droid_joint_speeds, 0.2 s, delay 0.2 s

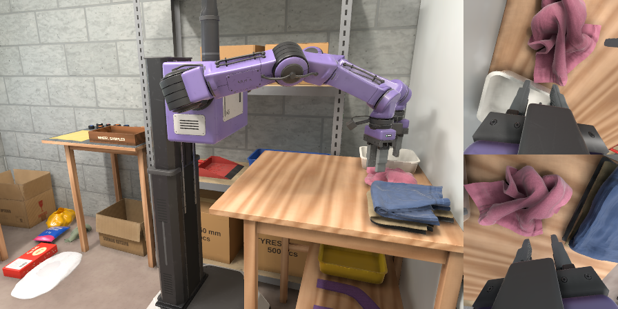R joints 109 -14 38 48 -11 -80 36, 593 35 77, 0 0 -100, 45 -89 0, 42. L joints 110 15 40 57 -24 -80 -25, 643 187 81, 0 0 -100, -95 -31 0, 42. Torso joints 709. Base. Camera 496 -1016 393, -33 90 -28, 94 34 -1

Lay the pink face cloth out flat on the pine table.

[-0.15, -0.07, -0.03, -0.22, 0.00, -0.05, -0.03, 0.59, -0.18, -0.05, 0.11, -0.24, -0.06, -0.07, -0.56, 0.58, 0.000, 0.000, 0.000, 0.00]
